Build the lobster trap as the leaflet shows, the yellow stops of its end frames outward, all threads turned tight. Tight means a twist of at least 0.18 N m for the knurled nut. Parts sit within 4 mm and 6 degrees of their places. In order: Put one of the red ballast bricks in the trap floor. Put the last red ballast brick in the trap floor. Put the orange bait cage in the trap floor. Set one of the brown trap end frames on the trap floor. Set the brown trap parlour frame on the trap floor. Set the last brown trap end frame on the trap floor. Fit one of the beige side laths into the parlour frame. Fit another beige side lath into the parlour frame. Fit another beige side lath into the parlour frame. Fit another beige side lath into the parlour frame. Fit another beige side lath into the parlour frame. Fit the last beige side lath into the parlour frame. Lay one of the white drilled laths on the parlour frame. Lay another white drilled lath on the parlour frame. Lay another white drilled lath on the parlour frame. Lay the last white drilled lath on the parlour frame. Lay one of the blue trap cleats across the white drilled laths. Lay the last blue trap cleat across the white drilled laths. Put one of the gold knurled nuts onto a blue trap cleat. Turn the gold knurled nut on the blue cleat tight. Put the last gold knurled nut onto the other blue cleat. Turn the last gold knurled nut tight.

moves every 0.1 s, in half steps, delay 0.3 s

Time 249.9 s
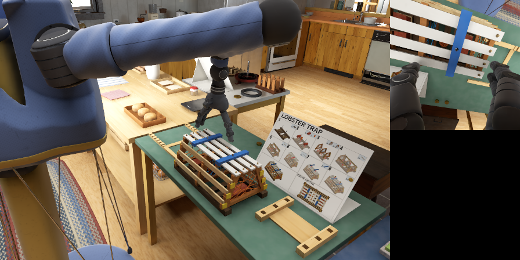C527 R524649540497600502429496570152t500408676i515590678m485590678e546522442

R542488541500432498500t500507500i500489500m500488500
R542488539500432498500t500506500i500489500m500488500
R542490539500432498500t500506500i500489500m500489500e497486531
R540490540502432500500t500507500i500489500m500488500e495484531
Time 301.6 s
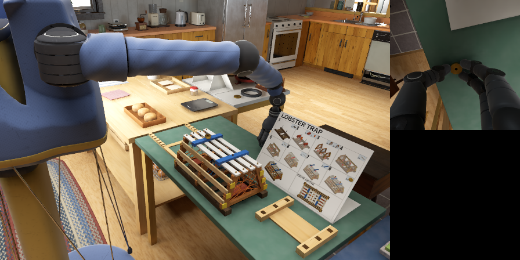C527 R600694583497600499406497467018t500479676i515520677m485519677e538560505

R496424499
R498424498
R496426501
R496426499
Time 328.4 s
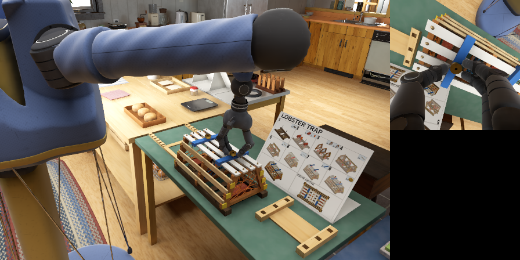C527 R541650497497600501412496547030t500473676i515525678m485526678e536525397

R497498505502402500500
R496498503502402500500e500498500
R496500503500402500500
R494500503500402498500e501492506
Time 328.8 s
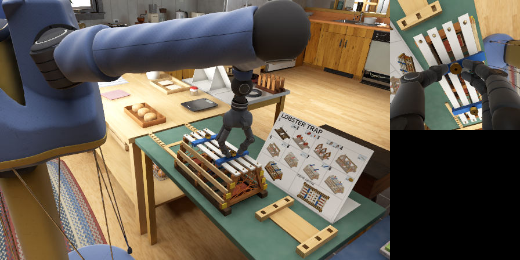C527 R541650498496600499403496477030t500473676i515525678m485526678e536521400

R494500503500402500500
R494498503500402500500
R494498503502402500500e497498494
R494498503502400500500
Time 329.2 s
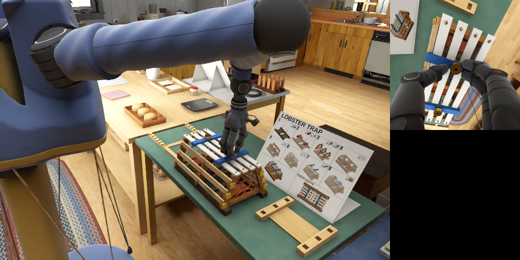C527 R541650498498600498443497418030t500473676i515525678m485526678e537518403

R494498501500402500500e497496494
R496500501500402500500
R496498501500402500500e496498491
R496500501500402500500t500502500i500497500m500498500
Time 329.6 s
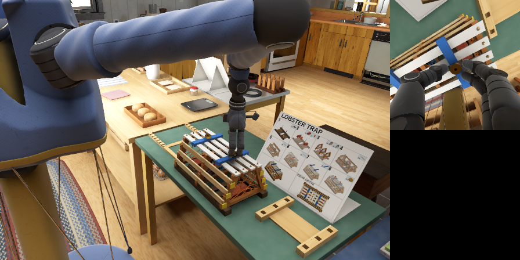C527 R540650498499600498512498401030t500473676i515525678m485526678e536515405

R494500501502402500500t500504500i500495500m500496500e494496487
R494500501502402500500
R496498501500424500500t500504500i500495500m500496500
R496498501500462500500t500499500i500497500m500496500e500524480
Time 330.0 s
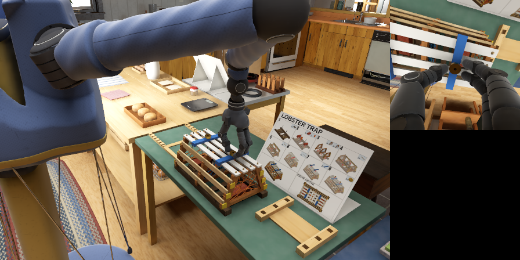C527 R540650498501600498568498427030t500473676i515525678m485526678e536512406

R498500502500508500500t500502500i500499500m500499500e505550471
R498500500500550500500t500510497i500494498m500495498
R496500503500576500500t500517493i500489495m500490496
R497498505500590498500t500519492i500487495m500488496
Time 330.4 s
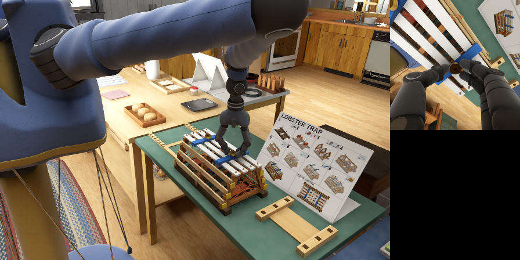C527 R540650498502600500598498480021t500476677i515519678m485521678e535511405

R499500504498596500500i500487495e503520495
R501498504498598500500
R500498502500598500500t500517494
R500498502500598498500e501528482
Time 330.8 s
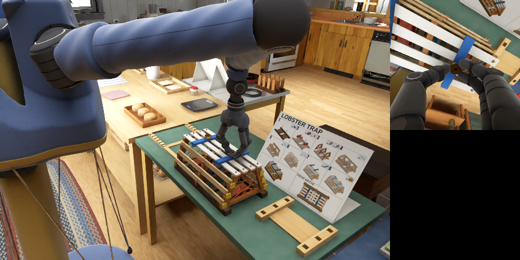C527 R540650498501600499577498437016t500479676i515518677m485518676e536517403

R500498502498598500500
R500500502498596500500t500516494i500489496m500491497e500516490
R500500502500596500500t500515494e496504489
R500498500500598498500t500514495i500490497m500492497
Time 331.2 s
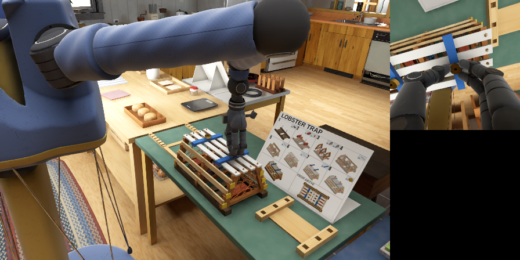C527 R540650498500600498525498403016t500479676i515517677m485517677e537520403

R500498500498598498500t500513495e499520482
R500500500498598500500m500492497
R498500500500598500500t500512495i500490496e496522478
R498498498500600500500t500511496
